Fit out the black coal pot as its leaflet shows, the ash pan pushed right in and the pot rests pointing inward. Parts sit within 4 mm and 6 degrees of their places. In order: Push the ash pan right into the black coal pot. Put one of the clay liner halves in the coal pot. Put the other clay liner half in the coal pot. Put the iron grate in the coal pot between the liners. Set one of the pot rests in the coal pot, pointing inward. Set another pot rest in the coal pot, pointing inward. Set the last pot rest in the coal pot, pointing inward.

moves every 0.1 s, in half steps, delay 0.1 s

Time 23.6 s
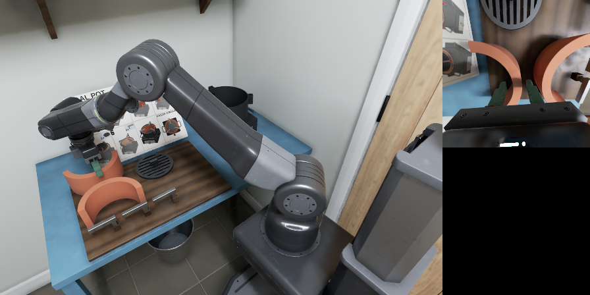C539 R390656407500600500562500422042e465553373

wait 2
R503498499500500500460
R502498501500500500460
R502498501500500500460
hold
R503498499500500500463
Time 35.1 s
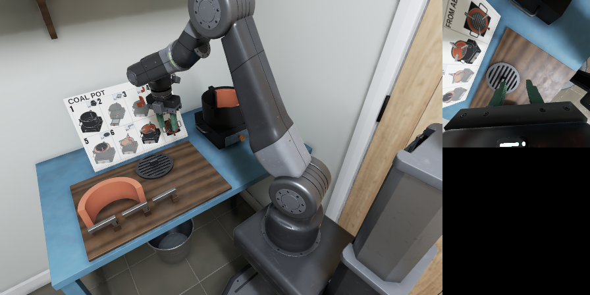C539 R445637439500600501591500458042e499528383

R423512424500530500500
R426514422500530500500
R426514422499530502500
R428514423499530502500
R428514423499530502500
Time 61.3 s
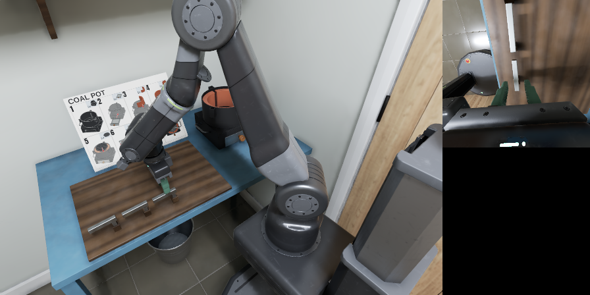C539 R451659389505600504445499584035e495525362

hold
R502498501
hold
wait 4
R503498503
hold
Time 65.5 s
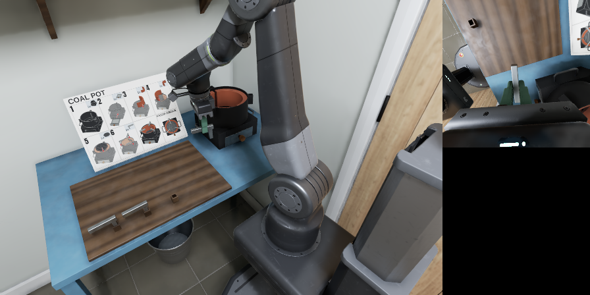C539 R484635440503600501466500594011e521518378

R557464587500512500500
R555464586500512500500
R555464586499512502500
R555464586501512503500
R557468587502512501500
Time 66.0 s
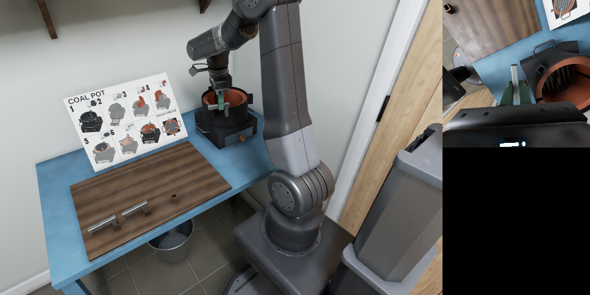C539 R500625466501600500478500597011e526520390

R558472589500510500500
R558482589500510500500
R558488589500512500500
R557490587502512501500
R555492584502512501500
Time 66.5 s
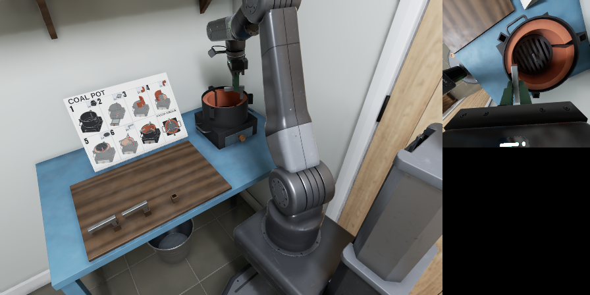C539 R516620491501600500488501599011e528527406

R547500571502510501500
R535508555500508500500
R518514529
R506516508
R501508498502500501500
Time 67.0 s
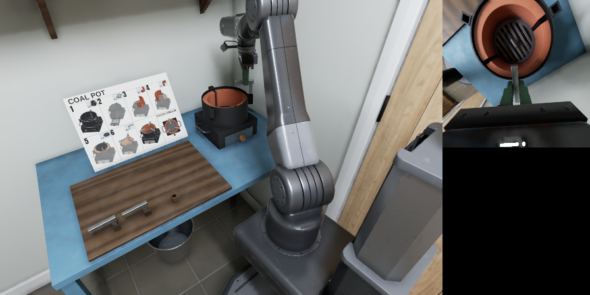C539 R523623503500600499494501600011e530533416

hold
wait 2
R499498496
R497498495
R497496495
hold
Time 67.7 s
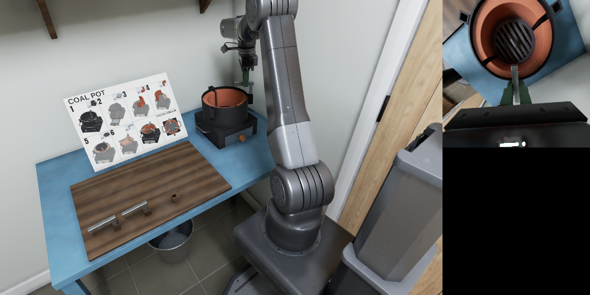C539 R523623503500600500494500600011e530533416

hold
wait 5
R501500496
R501504496
R501506496
R499508497
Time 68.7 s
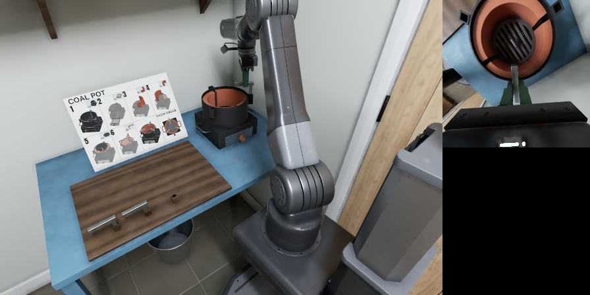C539 R523624503500600500494500600011e530533416

R499508497
R499508497
R499508496
R501510498
R501510498
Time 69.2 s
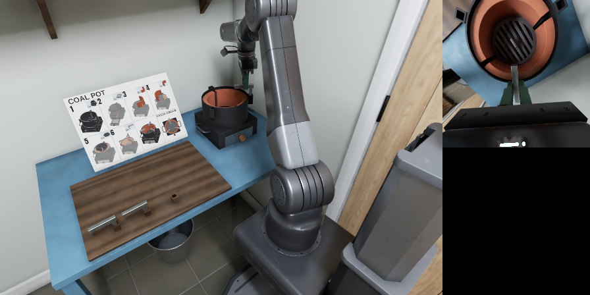C539 R523627503500600500494500600011e530534417

R501510498
R499508496
R499508496
R499508497
R501510498
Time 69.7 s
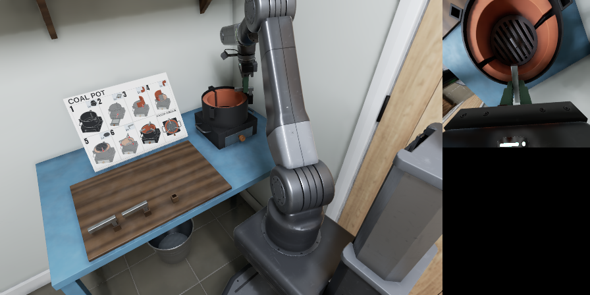C539 R523630503500600500494500600011e530534418

R501510498
R499508497
R499508497
R499508497
R501506498
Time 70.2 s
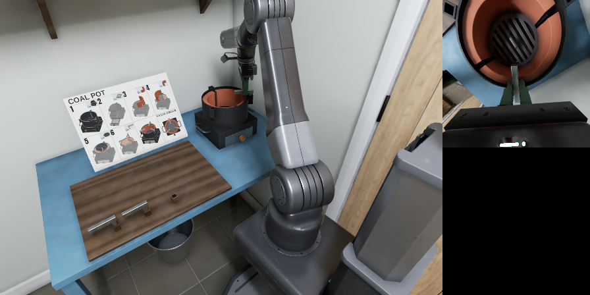C539 R523634503500600500494500600011e529535419

hold
R499498497
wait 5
R499498497500500500516
hold
hold
hold
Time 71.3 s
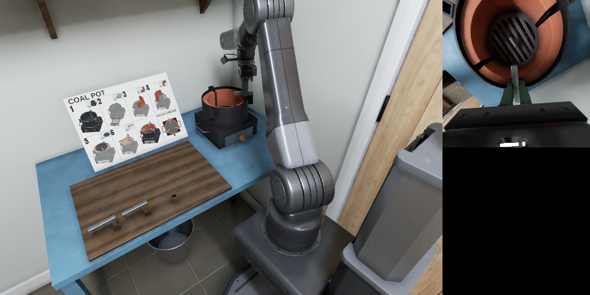C539 R523634503501600500494500600011e529536419

hold
R501498496
hold
hold
hold
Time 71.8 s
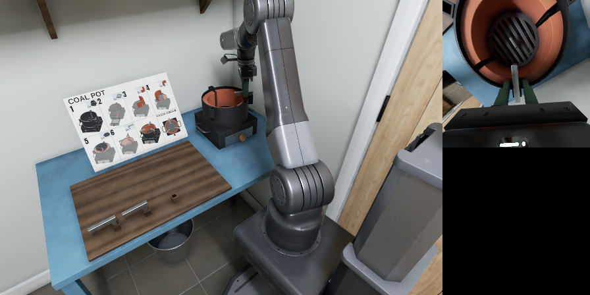C539 R523634503500600500494500600027e529536419

hold
hold
R501498498
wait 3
R501478496
R498458493
R479452473502498501500
R458464447500494500500
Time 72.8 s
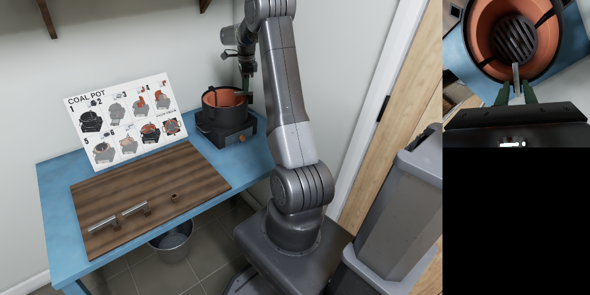C539 R522628501500600500493500600027e529533415

R440484425500492500500
R433502414500492500503
R432510410501492498500
R431512411501490498504
R429512411500490500500
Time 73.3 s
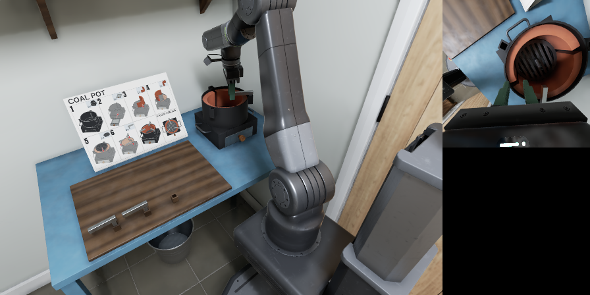C539 R504628479501600501485499599031e524525400

R431512411498490499500
R431514411498492499500
R431516411500492500500
R431516411500490500500
R433516412500490500500
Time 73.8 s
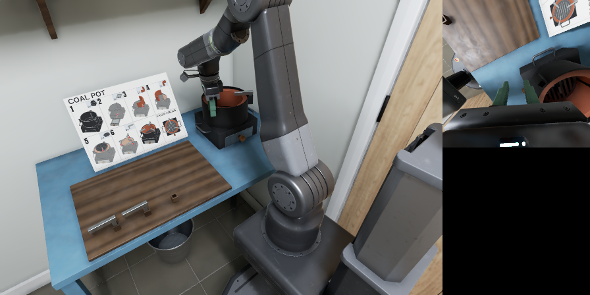C539 R487632458502600501478500597031e520521390

R433518412500492500500
R431518411500492500500
R431518411500490500500
R433518414500490500500
R433518414500492500500
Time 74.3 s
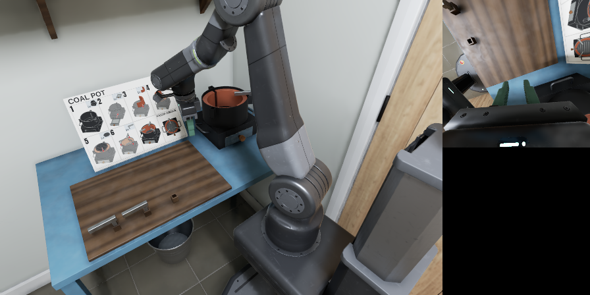C539 R467637432503600502468499595031e513520378

R431518413500492500500
R431518413498490499500
R433518414498490499503
R433518414500492500500
R433518414500492500500
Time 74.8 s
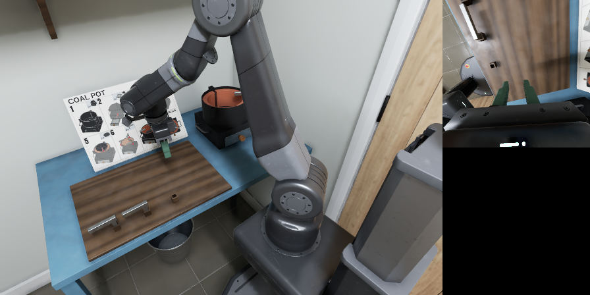C539 R450642411504600502461499592031e505522371

R433518414500490500500
R433518414500490500500
R431518413500490500500
R433518414499492502500
R432518416499492502500
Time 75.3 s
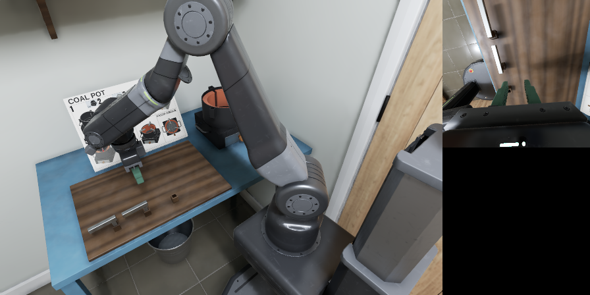C539 R429648385505600504453499588034e491528360

R432518416498490499500
R432518416498490499500
R437520420500492500500
R453530437500494500500
R468540456
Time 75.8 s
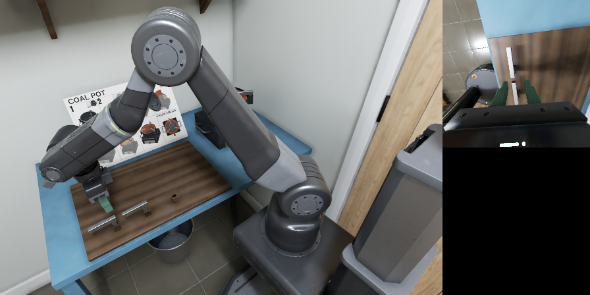C539 R413653366506600504447499585034e481534352

R484536478499498502500
R494526492
R502512501
hold
R502498501
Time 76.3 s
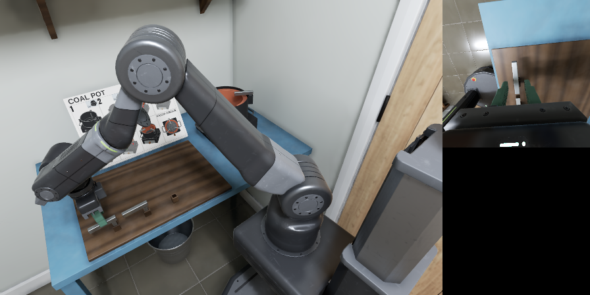C539 R409660361505600504445499584034e475540348

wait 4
R503498503
hold
hold
hold
R502518501
R502534501
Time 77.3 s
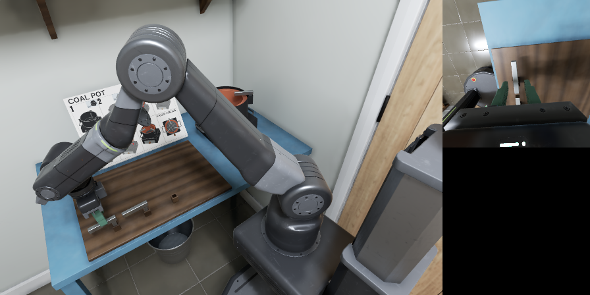C539 R409660362505600504446499584034e474540348

R504536501
R502524501
R503512499
hold
hold
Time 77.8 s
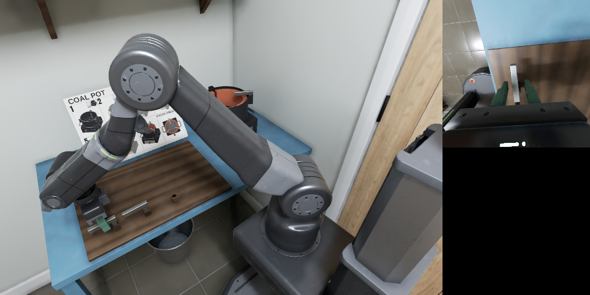C539 R409668362505600504446499584034e471543348

R502498501500500500465
hold
hold
hold
hold
hold
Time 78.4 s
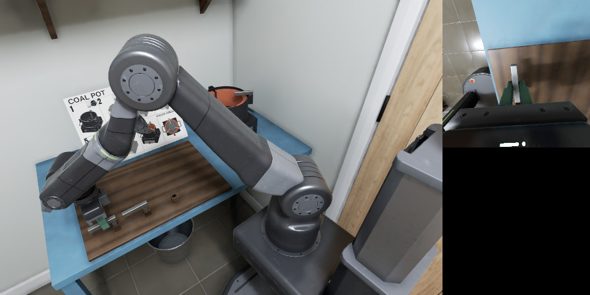C539 R409668362505600504446499584012e471543348

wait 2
R502478501
R503456503
R508430509500506500500
R516418522500514500500
R536424551500534500500
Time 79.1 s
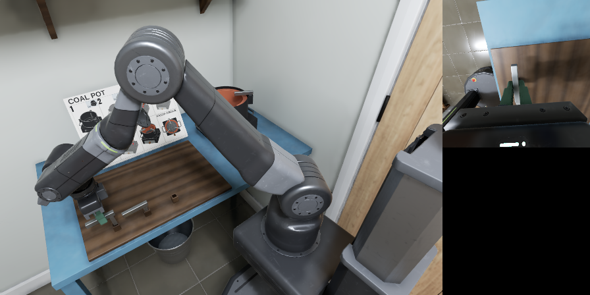C539 R410657363505600504448500586011e478537350

R559440579499552502500
R572456598499562502500
R574466605500566500500
R573470607500568500500
R573470607502566501500
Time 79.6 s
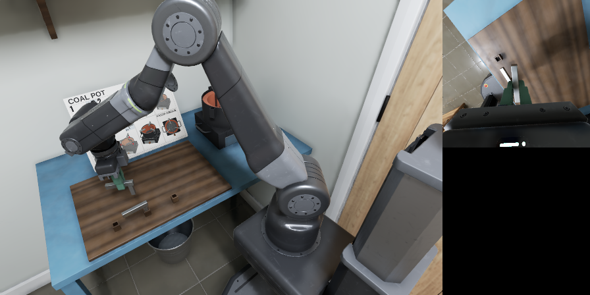C539 R424645383505600500491500600011e490528360

R576470606502566501500
R576470606502566501500
R575470607502566501500
R573470607501566503500
R573470607501568503500
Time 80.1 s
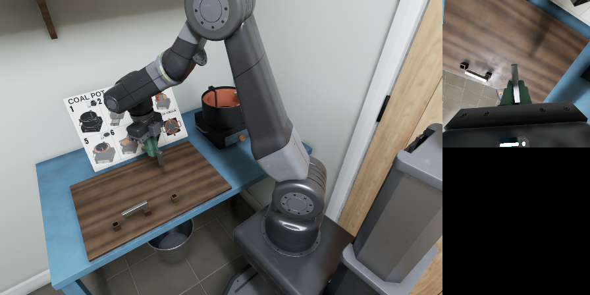C539 R444637412503600498551500586011e503523371

R575470607502568501500
R575470609503566499500
R573470609503566499500
R573470607502566501500
R573470607502566501500
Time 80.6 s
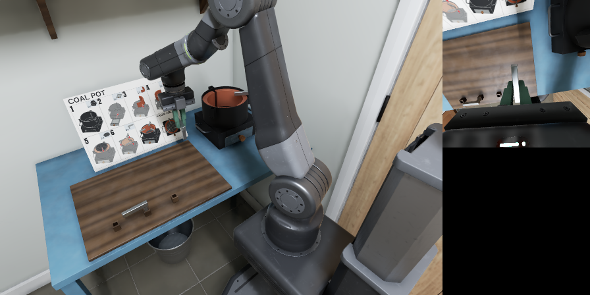C539 R466629444501600498594500534011e514521384

R570472604503564499500
R566474596503560499500
R559476586503552499500
R553476577504546499500
R545482564503540499500
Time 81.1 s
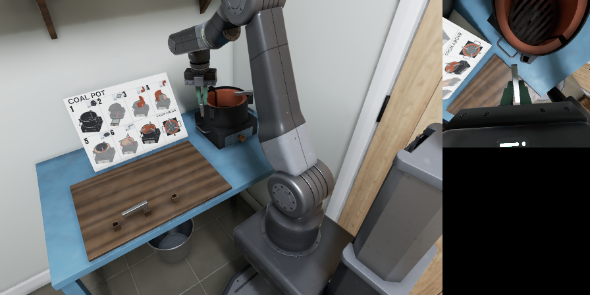C539 R483622469500600499598500480011e519524395

R538486554502534501500
R529496541502526501500
R521508527500518500500
R510512514500510500500
R503512503
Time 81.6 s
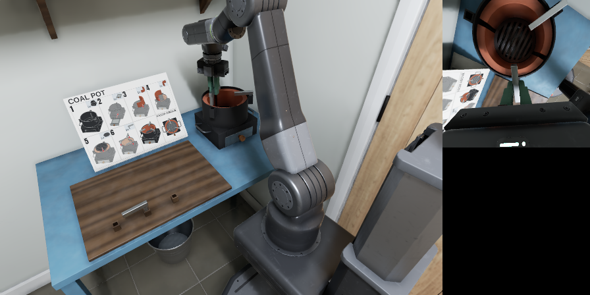C539 R491621481500600500590500457011e520526401

hold
hold
hold
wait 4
R499498496
hold
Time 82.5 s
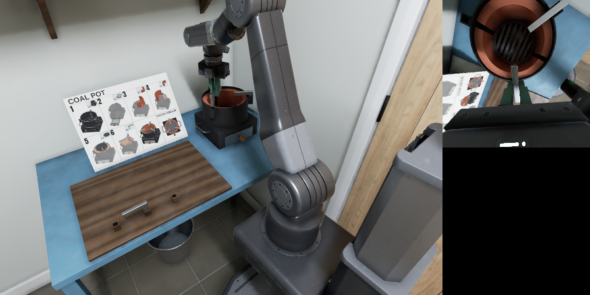C539 R492623482500600500590500456011e520527402

R499498496
hold
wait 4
R501500498
R501502498
R501504498
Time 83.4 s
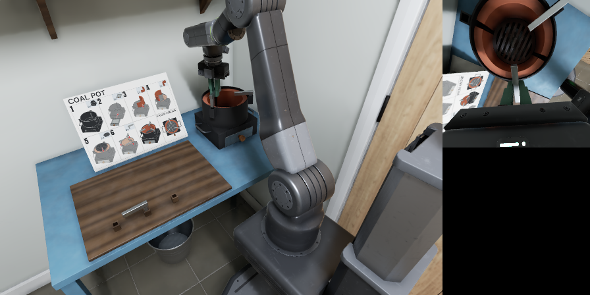C539 R491623481500600500590500456011e519527402

R501506498
R501508498
R501508498
R501508498
R501510498
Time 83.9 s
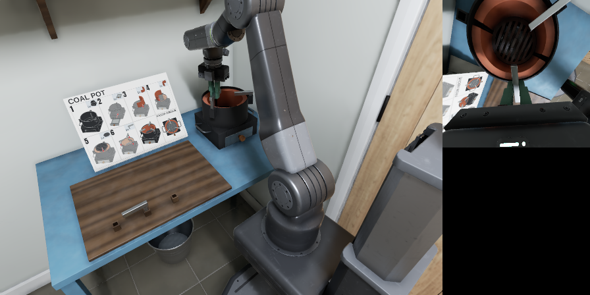C539 R491626481500600500590500456011e519527402

R501510498
R501510496
R501508496
R501508498
R500510500
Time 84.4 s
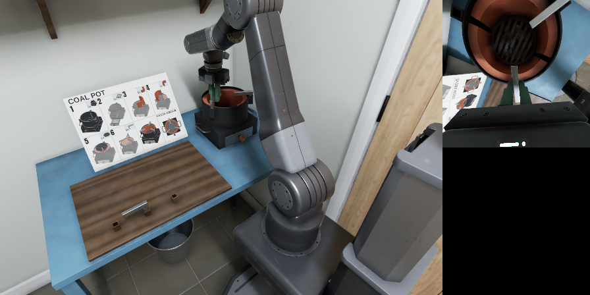C539 R491629481500600500590500456011e518528403

R501510498
R501510498
R501508498
R501510498
R501510498
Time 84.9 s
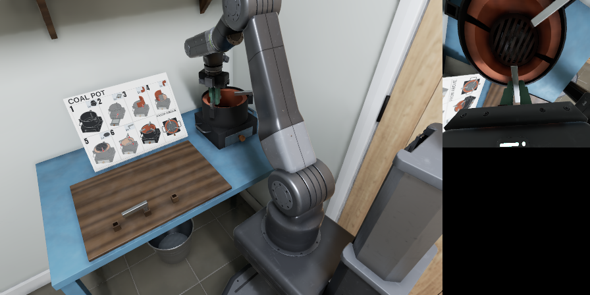C539 R491633481500600500590500456011e518529405

R501508498
R501506498
hold
hold
R501498498
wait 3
R501498498500500500516
hold
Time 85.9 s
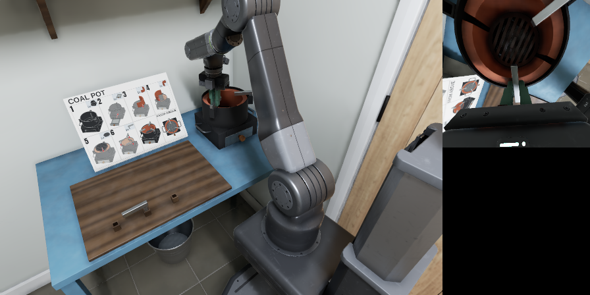C539 R491634481500600499590500456011e517530405

hold
hold
hold
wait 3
R501480498
R499460491
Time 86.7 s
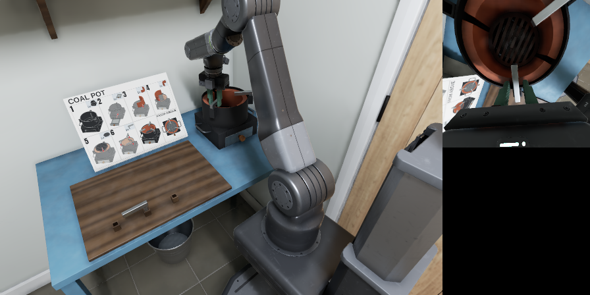C539 R491634481500600499590500456027e517530405

R484458466503504499500
R467470437503508499503
R453492416503512499500
R448512406502514501500
R444524403500514500500
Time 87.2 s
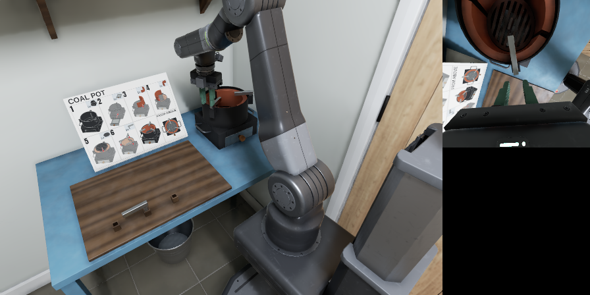C539 R483627467501600501586500450031e518524395

R446526404500514500500
R446526404503514499500
R447526402503514499500
R445526401500514500500
R447526402500514500500
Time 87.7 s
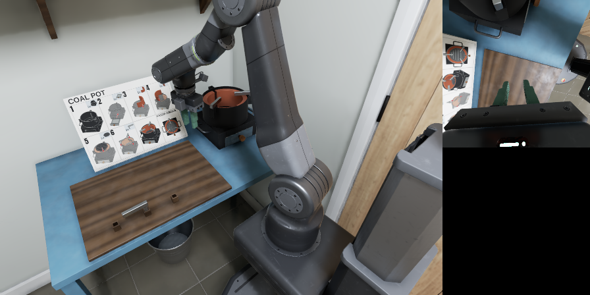C539 R467635439502600503578500438030e513521381

R446526404500514500500
R446526404500512500503
R446526404500512500500
R446526404502514501500
R446526404502514501500
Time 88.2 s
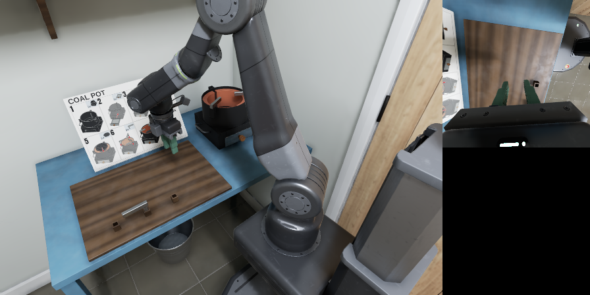C539 R453642416503600503571500429034e507521373

R447526402500514500500
R446526404500514500500
R446526404500514500500
R448526404500514500500
R449528409500512500500
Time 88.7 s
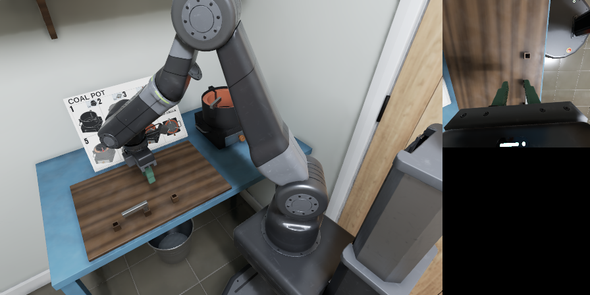C539 R437650387505600505560501420033e495526360

R459536429500510500500
R473544452498508499500
R487538475497504501500
R497528491
R503514499
